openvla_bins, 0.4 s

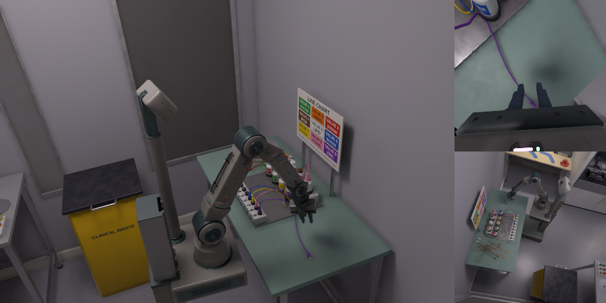R 363 311 1670, 32 74 59, 91 -7 -40, 25. Base. Camera 1295, -9 -85 -53

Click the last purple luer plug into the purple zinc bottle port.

126 143 119 81 96 117 59 128 128 128
